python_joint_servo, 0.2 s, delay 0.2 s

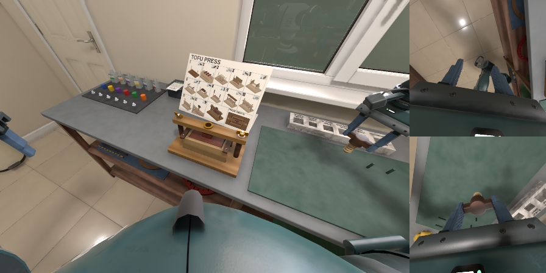R joints 85 93 -72 108 -86 101 -88, 342 -480 184, 1 0 -100, 97 24 1, 57. L joints 140 91 -119 115 -81 109 52, 328 429 218, -1 -1 -100, 42 -91 0, 60. Torso joints 348. Base. Camera 109 -6 477, 69 -6 -72, -8 -100 0
right.servo_j([1.485, 1.624, -1.265, 1.889, -1.499, 1.771, -1.543])
right.gripper.move(0.057)
left.servo_j([2.435, 1.580, -2.080, 2.016, -1.411, 1.896, 0.903])
left.gripper.move(0.060)
torso.move(0.348)
base.move(0.000, 0.000, 0.000)

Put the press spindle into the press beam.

right.servo_j([1.565, 1.353, -1.275, 1.984, -1.451, 1.826, -1.458])
right.gripper.move(0.047)
left.servo_j([2.440, 1.582, -2.088, 2.017, -1.413, 1.892, 0.902])
torso.move(0.350)
